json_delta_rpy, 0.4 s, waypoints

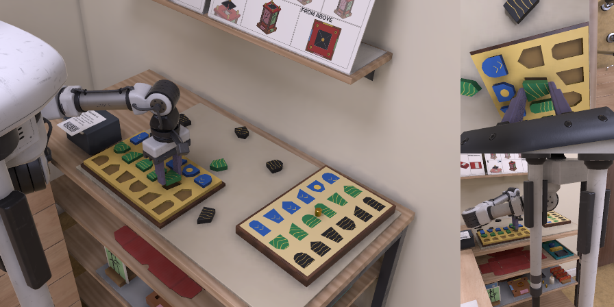R 609 -44 862, 0 0 -100, -98 21 0, 41. Base. Camera -192 -720 1722, 68 42 -61, 53 -85 1

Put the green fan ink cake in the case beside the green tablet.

{"arm": {"position": {"x": 0.9, "y": -1.1, "z": -4.5}, "rotation": {"roll": 0.0, "pitch": 0.1, "yaw": -0.1}, "grip": 0.32}, "base": {"forward": -0.2, "left": 0.0, "turn_left": 0.0}}
